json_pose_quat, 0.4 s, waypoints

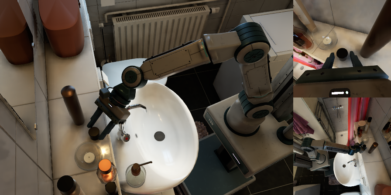R 692 -112 1243, 74 24 -62, 30 -95 0, 50. Camera 741 287 2040, -27 -47 -84, -90 44 4
{"arm": {"position": [0.692, -0.112, 1.243], "rotation": [0.069, -0.891, -0.137, -0.428], "gripper": 0.050}}

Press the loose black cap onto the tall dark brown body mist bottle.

{"arm": {"position": [0.697, -0.111, 1.235], "rotation": [0.068, -0.891, -0.137, -0.428]}}
